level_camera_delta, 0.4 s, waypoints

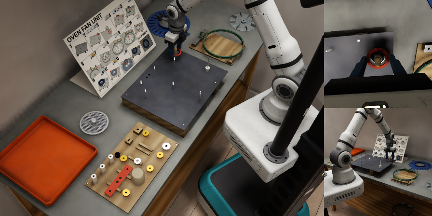R 62 1074 1170, 0 100 0, 55 0 84, 57. Base. Camera 1170, 0 79 61, 100 0 0

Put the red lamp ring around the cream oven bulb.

R500510500499501500488 B501500500
